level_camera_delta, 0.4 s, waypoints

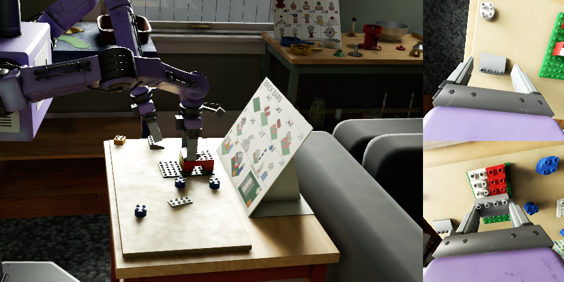R -19 761 1610, 0 100 0, 26 0 -97, 63. L -135 775 1771, 33 94 7, 23 0 -97, 84. Base. Camera 837, 3 41 91, 100 -7 0

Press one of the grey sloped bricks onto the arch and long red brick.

R500522500499500501488 L501500500500500500500 B500500500
